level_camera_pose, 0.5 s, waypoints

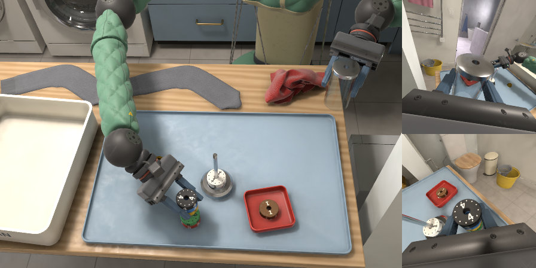R -78 933 457, 70 58 -43, -52 0 -85, 44. L 269 764 661, -49 26 -83, -86 0 50, 57. Camera 1023, -5 82 58, 100 6 0
R481733364570558457448500415044 L567691415451526417414500550057

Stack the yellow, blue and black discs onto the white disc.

R482710372567557453442500419034 L567691415451526416414500550048
